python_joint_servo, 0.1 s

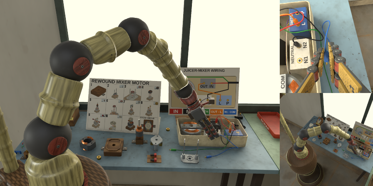R joints 9 27 42 71 -60 31 -79, 727 -230 104, 27 -50 -83, -86 -50 2, 10. Torso joints 259. Base. Camera -227 -553 792, 70 57 -44, 63 -78 -2
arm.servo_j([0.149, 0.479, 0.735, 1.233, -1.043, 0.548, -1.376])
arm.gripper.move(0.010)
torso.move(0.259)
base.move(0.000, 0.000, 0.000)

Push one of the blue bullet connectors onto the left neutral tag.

arm.servo_j([0.066, 0.477, 0.838, 1.120, -1.312, 0.666, -1.102])
arm.gripper.move(0.000)
